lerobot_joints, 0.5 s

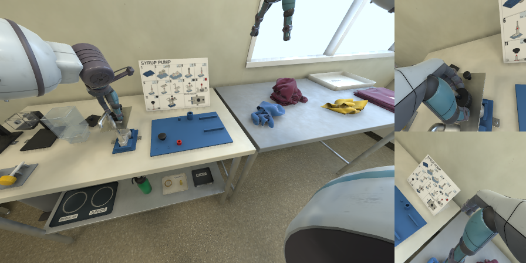R joints 40 100 20 97 98 -82 10, 600 -619 412, 0 0 -100, 100 0 0, 119, tips 21 -14 152, 30 130 154, 6 130 155. L joints 144 22 -116 97 72 -72 96, 820 2 141, 0 -1 -100, -96 -29 1, 48, tips 22 -23 153, 34 -91 154, 8 -92 155. Torso joints 390. Base. Camera 220 -43 478, 62 -40 -68, -54 -84 0
{"right_j1.pos": 39.9, "right_j2.pos": 99.6, "right_j3.pos": 20.3, "right_j4.pos": 96.5, "right_j5.pos": 97.6, "right_j6.pos": -81.5, "right_j7.pos": 9.8, "right_grip.pos": 100, "right_thumb_x.pos": 21.3, "right_thumb_y.pos": -13.6, "right_thumb_z.pos": 151.9, "right_index_x.pos": 30.0, "right_index_y.pos": 129.6, "right_index_z.pos": 153.6, "right_middle_x.pos": 5.7, "right_middle_y.pos": 130.3, "right_middle_z.pos": 154.5, "left_j1.pos": 143.8, "left_j2.pos": 22.4, "left_j3.pos": -115.8, "left_j4.pos": 97.1, "left_j5.pos": 71.6, "left_j6.pos": -71.7, "left_j7.pos": 96.1, "left_grip.pos": 40, "left_thumb_x.pos": 21.7, "left_thumb_y.pos": -23.2, "left_thumb_z.pos": 153.3, "left_index_x.pos": 33.5, "left_index_y.pos": -90.8, "left_index_z.pos": 154.4, "left_middle_x.pos": 8.5, "left_middle_y.pos": -91.8, "left_middle_z.pos": 154.7, "t1.pos": 390.4, "forward.pos": 0.0, "left.pos": 0.0, "turn_left.pos": 0.0}

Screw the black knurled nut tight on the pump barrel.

{"right_j1.pos": 40.0, "right_j2.pos": 99.5, "right_j3.pos": 20.3, "right_j4.pos": 96.6, "right_j5.pos": 97.5, "right_j6.pos": -81.6, "right_j7.pos": 9.9, "right_grip.pos": 100, "right_thumb_x.pos": 21.2, "right_thumb_y.pos": -13.5, "right_thumb_z.pos": 151.9, "right_index_x.pos": 30.0, "right_index_y.pos": 129.5, "right_index_z.pos": 153.6, "right_middle_x.pos": 5.7, "right_middle_y.pos": 130.2, "right_middle_z.pos": 154.5, "left_j1.pos": 140.3, "left_j2.pos": 8.2, "left_j3.pos": -115.6, "left_j4.pos": 76.6, "left_j5.pos": 91.1, "left_j6.pos": -102.2, "left_j7.pos": 138.7, "left_grip.pos": 45, "left_thumb_x.pos": 22.2, "left_thumb_y.pos": -21.1, "left_thumb_z.pos": 153.3, "left_index_x.pos": 33.5, "left_index_y.pos": -94.2, "left_index_z.pos": 154.4, "left_middle_x.pos": 8.5, "left_middle_y.pos": -94.8, "left_middle_z.pos": 154.7, "t1.pos": 390.7, "forward.pos": 0.1, "left.pos": 0.1, "turn_left.pos": 0.0}
